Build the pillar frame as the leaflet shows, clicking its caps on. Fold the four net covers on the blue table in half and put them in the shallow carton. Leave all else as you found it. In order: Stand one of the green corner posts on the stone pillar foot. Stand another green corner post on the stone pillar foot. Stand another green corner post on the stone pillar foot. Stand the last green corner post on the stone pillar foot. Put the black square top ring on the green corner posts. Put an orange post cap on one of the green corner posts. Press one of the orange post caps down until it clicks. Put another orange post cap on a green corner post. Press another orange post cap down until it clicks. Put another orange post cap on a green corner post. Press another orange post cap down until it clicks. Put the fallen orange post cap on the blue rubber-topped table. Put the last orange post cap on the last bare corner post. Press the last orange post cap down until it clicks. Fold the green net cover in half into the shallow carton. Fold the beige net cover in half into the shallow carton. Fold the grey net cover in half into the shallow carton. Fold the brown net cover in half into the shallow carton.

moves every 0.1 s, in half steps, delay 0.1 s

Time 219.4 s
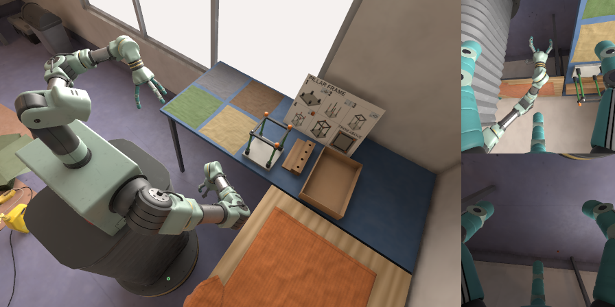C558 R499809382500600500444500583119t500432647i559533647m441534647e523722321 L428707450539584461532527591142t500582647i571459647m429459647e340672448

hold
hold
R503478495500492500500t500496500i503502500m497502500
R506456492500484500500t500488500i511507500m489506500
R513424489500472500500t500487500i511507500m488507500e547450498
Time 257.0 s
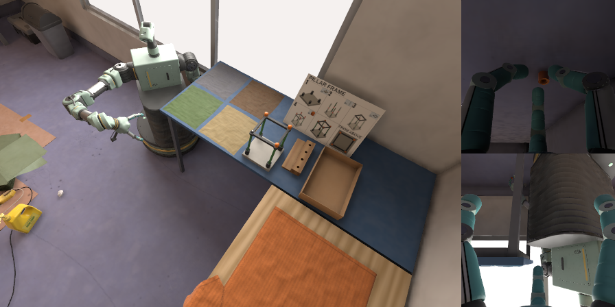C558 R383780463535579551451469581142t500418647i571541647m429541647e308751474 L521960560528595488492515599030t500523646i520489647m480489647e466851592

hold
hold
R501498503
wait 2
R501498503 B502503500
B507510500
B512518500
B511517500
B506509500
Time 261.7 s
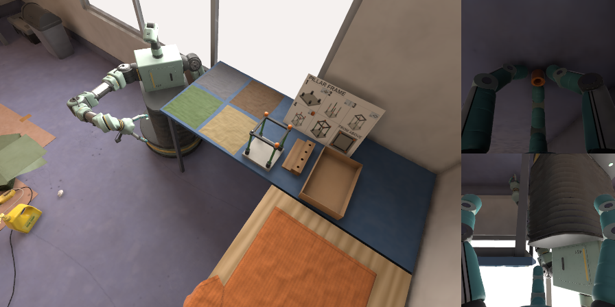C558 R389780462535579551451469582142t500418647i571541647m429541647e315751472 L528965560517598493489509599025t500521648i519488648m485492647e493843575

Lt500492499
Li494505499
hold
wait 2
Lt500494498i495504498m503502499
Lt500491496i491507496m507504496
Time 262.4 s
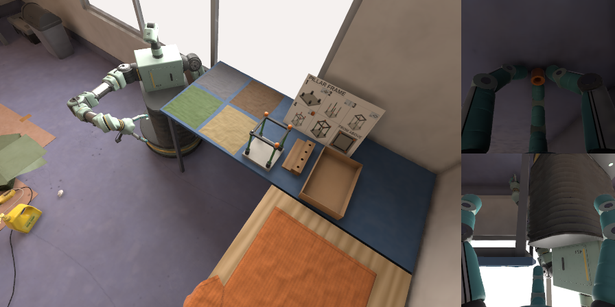C558 R390780462535579551451469581142t500418647i571541647m429541647e315751472 L528965560517598494489508599022t500520648i520487648m488493647e493843575

hold
hold
hold
hold
hold
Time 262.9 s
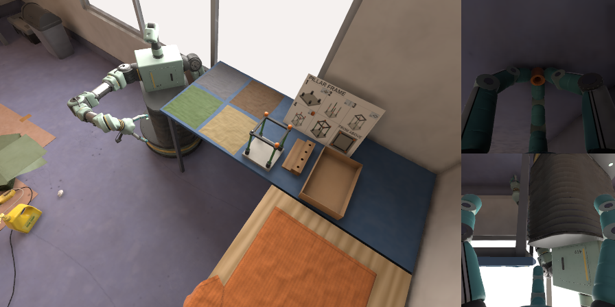C558 R390780462535579551451469581142t500418647i571541647m429541647e315751473 L528966561518598494489508599013t500517645i514490645m492496644e492843575

L501498489e465520527
L500494491e442530549
L500490491e436534557
L494486499e450524548
L497484501e463516535
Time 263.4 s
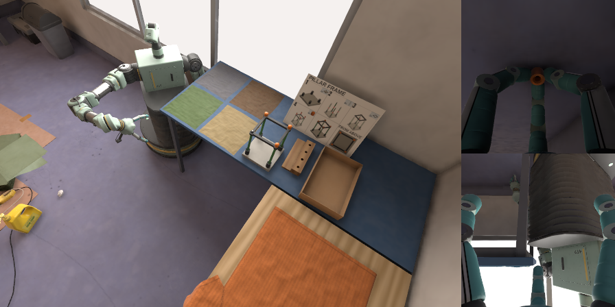C558 R390780462535579551451469582142t500418647i571541647m429541647e315751473 L528965560519598493489510599012t500516646i515490645m493496644e486847581

L496484503
L496478503
L494468503
L488462505
L488460505
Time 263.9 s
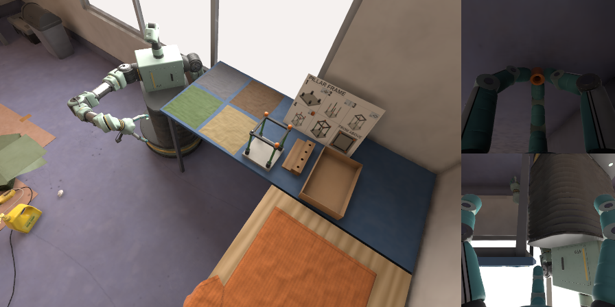C558 R390780462535579551451469581142t500418647i571541647m429541647e315751473 L527961560519598492489510599012t500516646i515490646m493495644e478850588

L488460505
L491462504
L493472505
hold
hold
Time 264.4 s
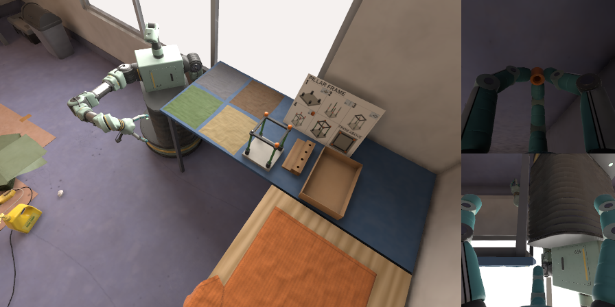C558 R390780462535579551451469581142t500418647i571541647m429541647e315751473 L525954561519598492489510599012t500516646i515490646m493495644e468852595

hold
hold
hold
hold
L498500499
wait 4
B497495500
B492486500
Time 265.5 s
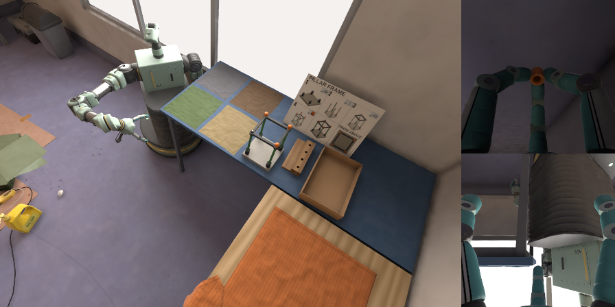C558 R390780462535579551451469581142t500418647i571541647m429541647e315751473 L525954561519598492489510599012t500516646i515490646m493495644e468852596

Li495503497m503501499 B485476500
B479466500
B474458500
Li496504498 B470451500
B467446499
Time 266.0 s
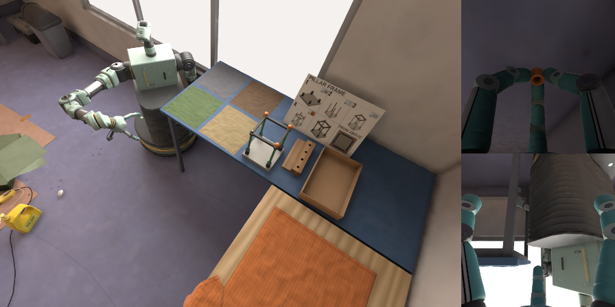C558 R375780465535579551451469581142t500418647i571541647m429541647e300751476 L510954564519598492489510599012t500516646i514490645m493495645e453852599

B465443499
B463441500
B463441500
B465442500
B467446499
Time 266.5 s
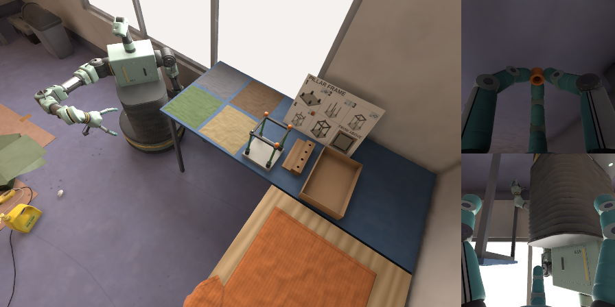C558 R341780471535579551451469582142t500418647i571541647m429541647e266751482 L476954570519598492489510599012t500515646i514490645m493495645e419852605

B471452500
B475459500
B480468500
B485477499
B492487500
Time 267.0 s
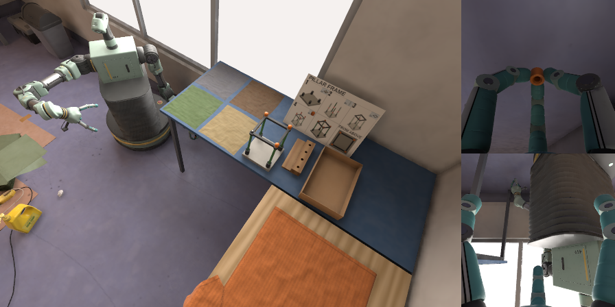C558 R313780476535579551451469582142t500418647i571541647m429541647e239751487 L449954575520598492489510599012t500515646i514490645m493495645e392852610

hold
hold
hold
hold
hold
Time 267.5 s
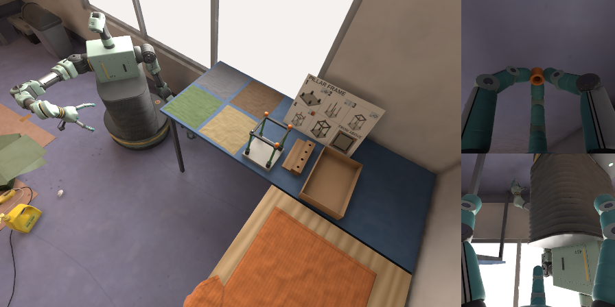C558 R310780477535579551451469582142t500418647i571541647m429541647e235751488 L446954576519598492489510599012t500515646i514490645m493495645e388852611

hold
hold
L500498500
R501494503 L500496500
R501490503e503492499 L500490500e501492498
R501482503e503484499 L500482500e501484498
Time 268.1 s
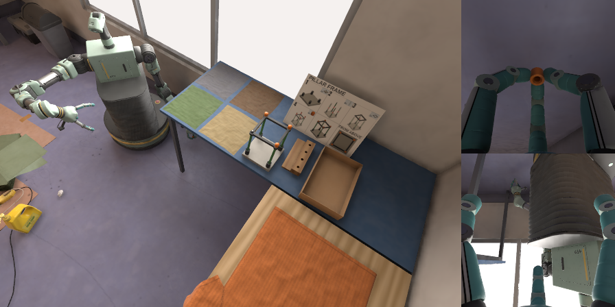C558 R310779477535579551451469582142t500418647i571541647m429541647e235751488 L445953576519598492489510599012t500515646i514490645m493495645e388852611

R499474502e503476499 L500474500e501474498
R499466502e503468499 L500466500e503466499
R499458502e503460499 L500458500e503458499
R501448503e503452499 L500450500e501452498
R501440503e503446499 L500442500e497448501
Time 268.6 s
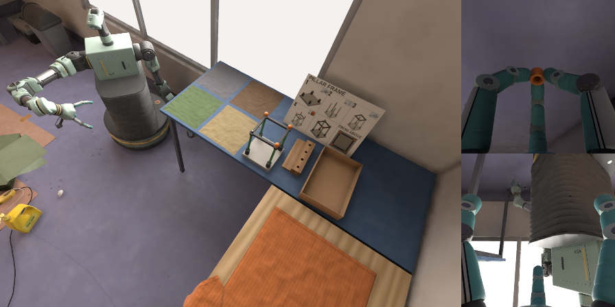C558 R310774477535579551451469582142t500418647i571541647m429541647e235746488 L445947576519598492489510599012t500515646i514490645m493495645e388847611

R501434503e505442498 L499434502e494448503
R499434502e505442498 L499436502e494446503
R500438500e504444497 L500438500e497446501
R499442502e503446499 L500442500e501446498
R501444503e503446499 L502444501e501444498
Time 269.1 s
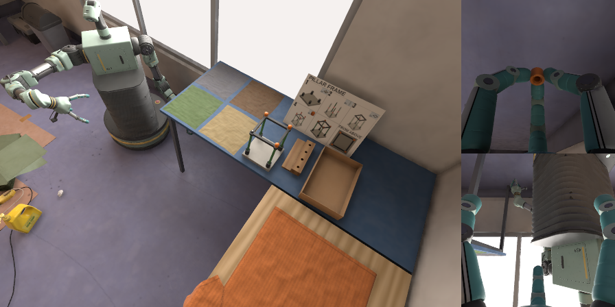C558 R310761477535579551451469582142t500418647i571541647m429541647e235734488 L445935576519598492489510599012t500515646i514490645m493495645e387836612

R501444503e503446499 L502444501e501444498
R501442503e503444499 L502442501e501444498
R501444503e503446499 L500444500e504444497
R501442503e503444499 L500442500e501444498
R501444503e503446499 L500446500e504444497
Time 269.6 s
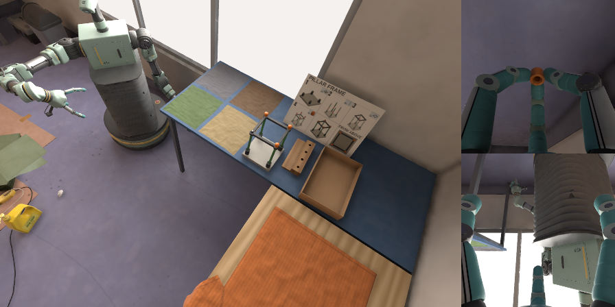C558 R310750477535579551451469582142t500418647i571541647m429541647e235723488 L445924576519598492489510599012t500515646i514490645m493495645e387825612

R499442502e503444499 L500442500e501444498
R499442502e503446499 L500444500e501444498
R499442502e503446499 L500444500e501444498
R501444503e503448499 L499446502e502446496
R501446503e503448499 L500446500e504446497
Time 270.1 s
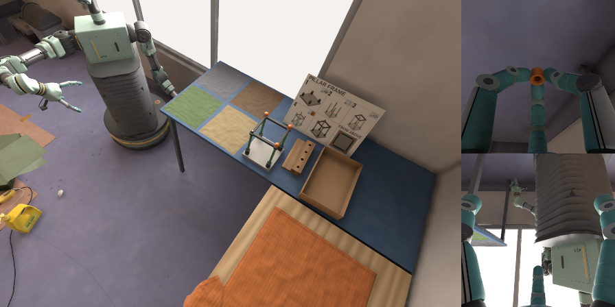C558 R310738477535579551451469582142t500418647i571541647m429541647e235711488 L445913576519598492489510599012t500515646i514490645m493495645e387814612

R501446503e503448499 L500446500e504446497
R501442503e504446497 L500442500e500446500
R501442503e503446499 L500442500e500446500
R501442503e503446499 L499442502e500446500
R501444503e503446499 L499446502e502446496
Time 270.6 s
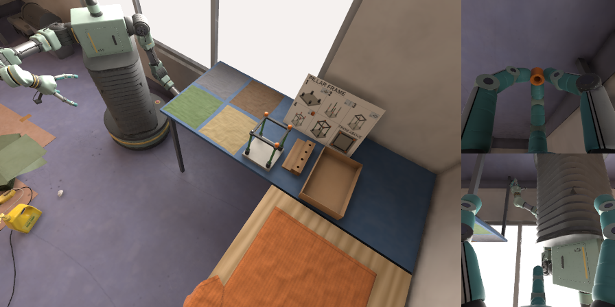C558 R310727477535579551451469582142t500418647i571541647m429541647e235701488 L445901576519598492489510599012t500515646i514490645m493495645e387803612

R499446502e503446499 L502446501e502446496
R499446502e503448499 L502448501e502446496
R499446502e503448499 L500448500e502448496
R501444503e504448497 L499444502e501448498
R501446503e504448497 L500446500e501446498
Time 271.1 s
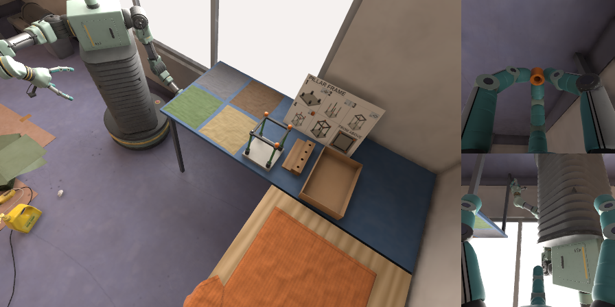C558 R310717477535579551451469582142t500418647i571541647m429541647e235690488 L445891576519598492489510599012t500515646i514490645m493495645e387792612

R501444503e504448497 L499444502e501446498
R501444503e504446497 L500444500e501446498
R501444503e503448499 L502446501e504446497
R501446503e503448499 L500446500e504446497
R501444503e503446499 L500444500e501446498
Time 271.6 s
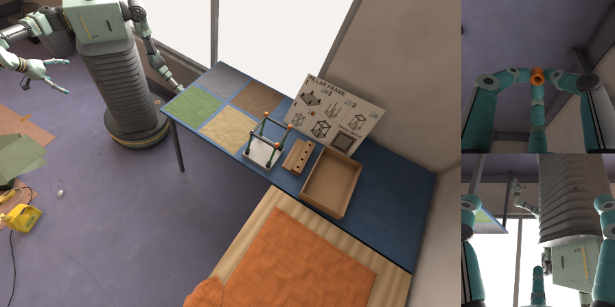C558 R310706477535579551451469582142t500418647i571541647m429541647e235679488 L445880576519598492489510599012t500515646i514490645m493495645e387781612

R501444503e503446499 L500444500e501446498
R501444503e503446499 L499444502e501446498
R501444503e503448499 L501446503e502446496
R501444503e503446499 L501444503e502446496
R500444504e503446499 L502446501e502446496
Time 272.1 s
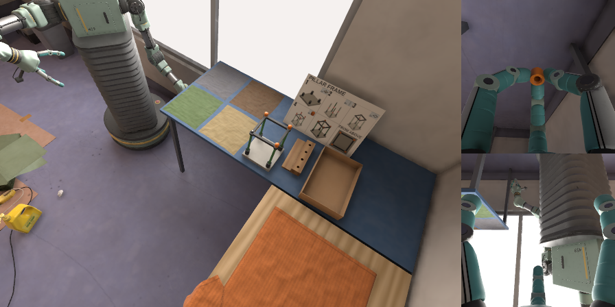C558 R310695477535579551451469582142t500418647i571541647m429541647e235668488 L445869576519598492489510599012t500515646i514490645m493495645e387770612

R500444504e503448499 L500446500e502446496
R498446504e503448499 L500448500e504446497
R499450502e503450499 L499450502t500495498i496503499e505446496
R499456502e501452498 L499456502e509444491
R501464503e504462497 L499464502e509452491
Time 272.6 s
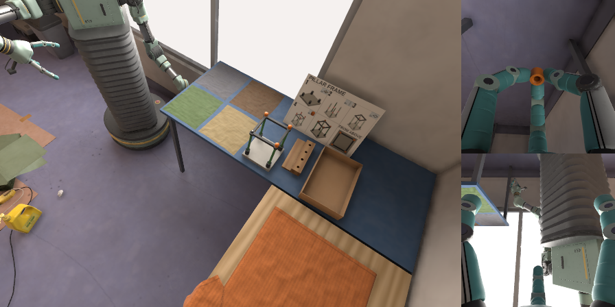C558 R310684477535579551451469582142t500418647i571541647m429541647e235657488 L445858576519598492489510599012t500515646i515489646m493495645e387759612

R501472503e504472497 L500472500e508466493
R501482503e504484497 L500482500e504482497
Le501494498
hold
hold
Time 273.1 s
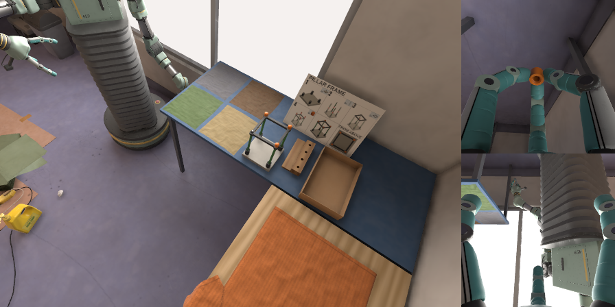C558 R310680477535579551451469582142t500418647i571541647m429541647e235651488 L445854576519598492489510599012t500515646i515489646m493495645e388752611

hold
B500499502
B500497506
B499495512
L499496502 B499492518
Li495504497 B499490523
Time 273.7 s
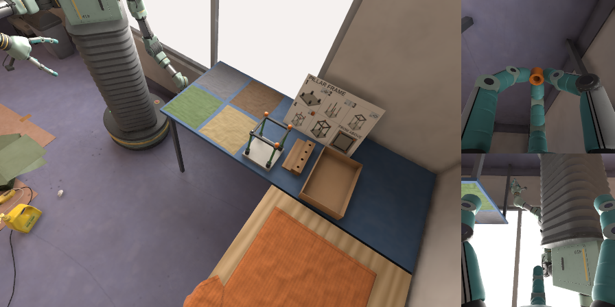C558 R312680476534579552449469580142t500418647i571541647m429541647e236651486 L445854578519598492487510599012t500515646i515489646m493495645e387752612

R498496504 B499487528
B499485534
B498482540
B498480544
B498478549
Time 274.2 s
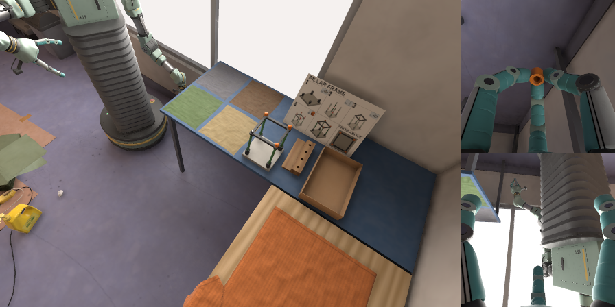C558 R319680474527579555440469574142t500418647i571541647m429541647e242651476 L439854591520598495476510596012t500515646i514489646m493495645e379752617

B499476554
B498474558
B498472562
B498470566
B498468571
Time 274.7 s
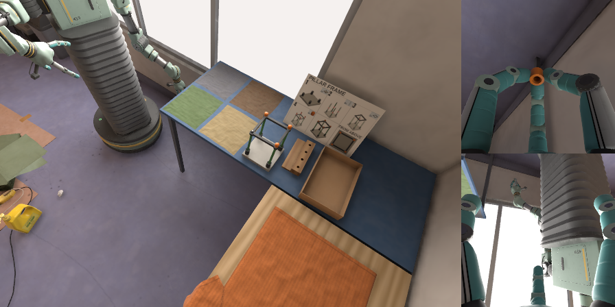C558 R332680471516579560426469560142t500418647i571541647m429541647e255651458 L426854610521598499457510589012t500515646i514489646m493495645e362752624

B498467574
B499466577
B499464580
B498463583
B498462585
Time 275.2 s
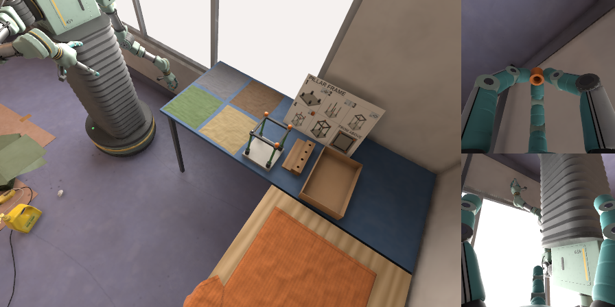C558 R349680472499579562413469538142t500418647i571541647m429541647e279651440 L402854632520598504434510574012t500515646i514489646m493495645e338752627

B498461586
B498460588
B498460590
B499459591
B499459591
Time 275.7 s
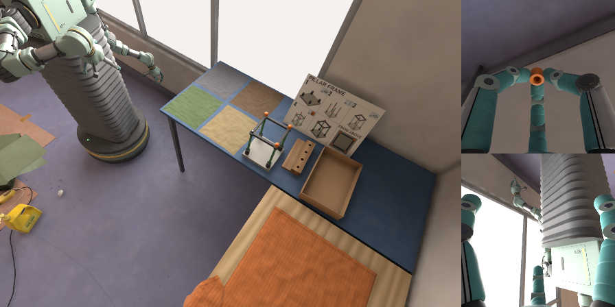C558 R368680479480579558405469509142t500418647i571541647m429541647e311651427 L369854647518598511414510550012t500515646i514489646m493495645e310752623

B499459591
B498459591
B498459591
B498459590
B499460589
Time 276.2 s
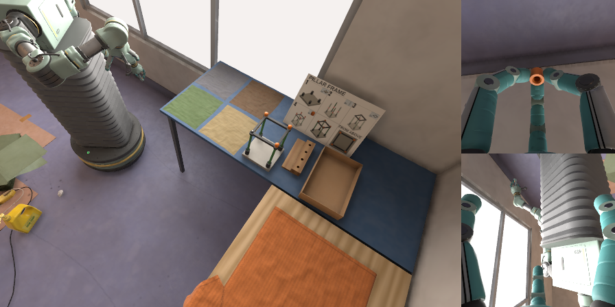C558 R385680492462579549407469478142t500418647i571541647m429541647e348651424 L332854652514598516403510520012t500515646i514489646m493495645e283752610

B498461588
B498462586
B498462584
B499463581
B499465578
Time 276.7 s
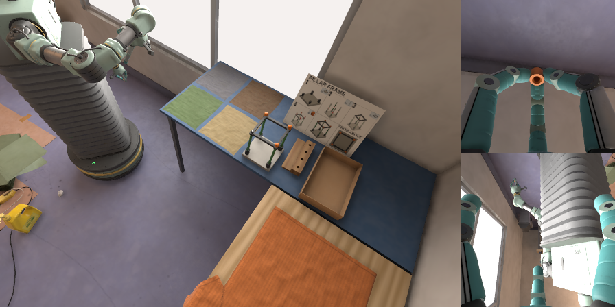C558 R396680509449579535419469451142t500418647i571541647m429541647e382651433 L296854644508598519401510489012t500515646i514489646m493495645e263752589

B498467575
B498468572
B498469568
B498471564
B498473560
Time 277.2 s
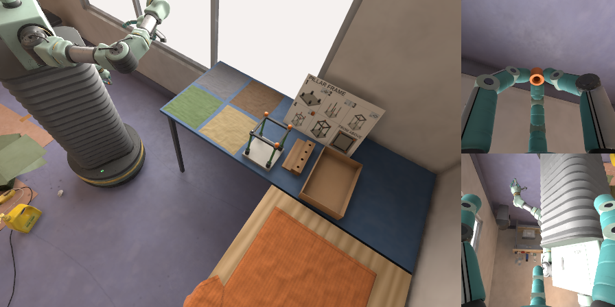C558 R401680525442579520434469432142t500418647i571541647m429541647e408651448 L270854630503598521407510464012t500515646i514489646m493495645e252752568

B498475556
B499477551
B499479546
B499481541
B498484537
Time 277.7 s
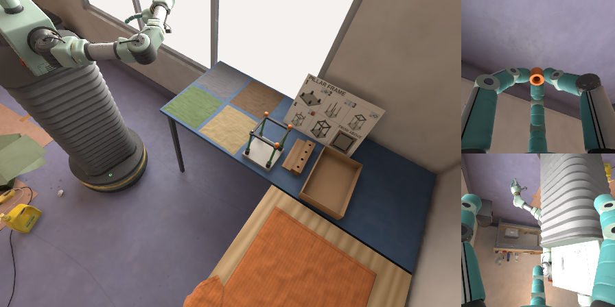C558 R402680537439579509448469420142t500418647i571541647m429541647e423651464 L254854616499598521416510447012t500515646i514489646m493495645e247752551

B498487531
B499489526
B499491520
B499493515
B499496508
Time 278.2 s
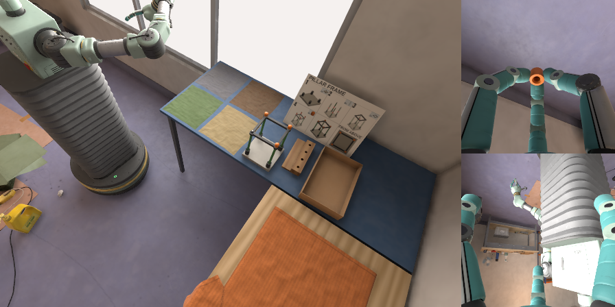C558 R401680544439579503456469416142t500418647i571541647m429541647e430651473 L246854608497598521421510439012t500515646i514489646m493495645e246752541

hold
hold
hold
hold
hold
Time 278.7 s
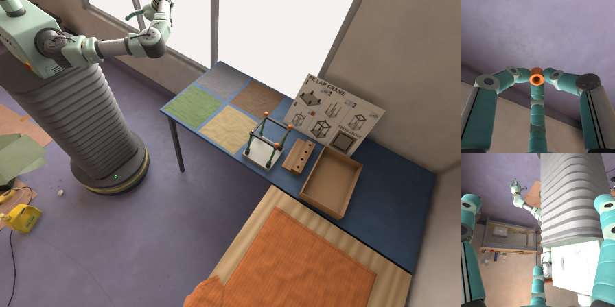C558 R401680544439579503457469415142t500418647i571541647m429541647e431651475 L245854607497598521422510439012t500515646i514489646m493495645e246752540

hold
hold
L505496503
L517492511500502500500
L536484526500506500500
L557474542501510498500i495505497m502501499e521498529
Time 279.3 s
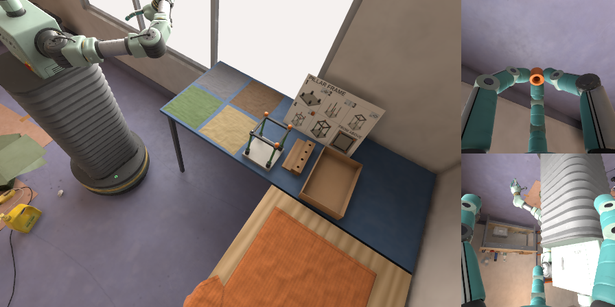C558 R401680544438579503457469415142t500418647i571541647m429541647e431651475 L246854607497598521422510439012t500515646i514489646m493495645e246752540

L579464556501514498500e527496539
L598454563501518498500e532494546
L614446567501520498500e538492552
L625436567501524498500e542490554
L635428565501528498500e541488558
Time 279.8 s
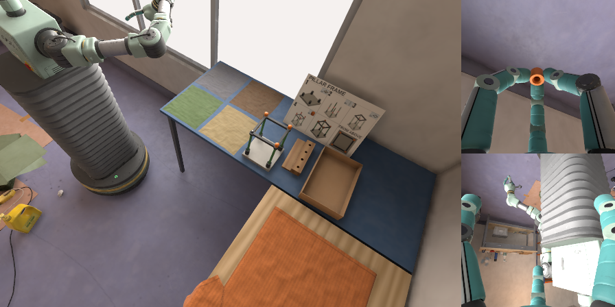C558 R401680544438579503457469415142t500418647i571541647m429541647e431651475 L263847618500598521416511447012t500515646i514489645m493495645e252752547

L642418562501530498500e542486561
L647410556501534498500e540482565
L648402545499538497500e538480565
L649396534499542497500e535476566
L649392523499544497500e532472567
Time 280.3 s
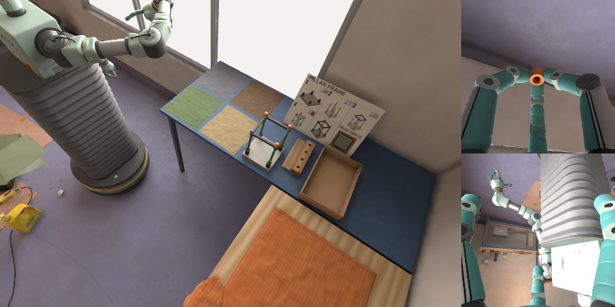C558 R401680544438579503457469415142t500418647i571541647m429541647e431651474 L292831630505598521407512466012t500515646i514489645m493495645e260749558

L646386510499548497500e530468571
L643378499499552497500e528462576
L641366491499558497500e526454587
L636350491499562497500e527442598
L627340486499566497500e530428609
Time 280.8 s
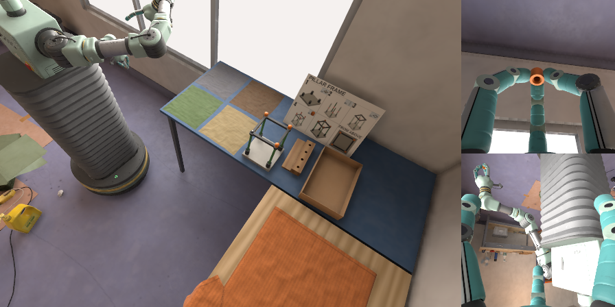C558 R401680544438579503457469415142t500418647i571541647m429541647e431651474 L323807632513597518401513500012t500515646i514489645m493495645e265743572

L616334478499570497500e531416612
L604334467497572496500e530406609
L592336459497570496500e533396604
L581340455496564498500e537390597
L570346453496560498500e539384589
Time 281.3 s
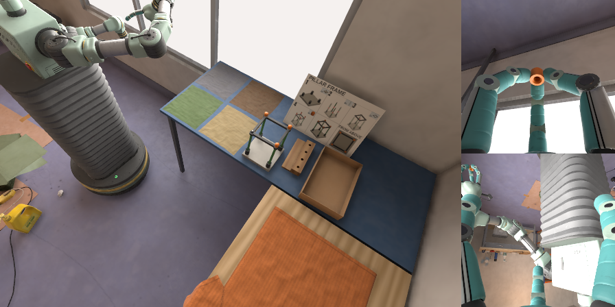C558 R401680544438579503457469415142t500418647i571541647m429541647e431651474 L347775627521597510412515546012t500515646i514489645m493495645e271727593

L557352449496556498500e537382579
L543360441496556498500e529380570
L523366431496558498500e516380563
L498378422496560498500e499386556
L473396420495558497500e480394550
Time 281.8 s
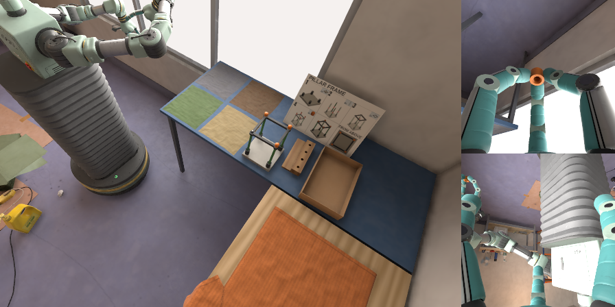C558 R401680544438579503457469415142t500418647i571541647m429541647e431651474 L359746616524597499438516577012t500515646i514489645m493495645e276703609

L450418424494552499500e462412541
L435442436494542499500e448428534
L427460450494534499500e443442526
L427472463496526500500e440456520
L431480472496520498500i496504498e442464515
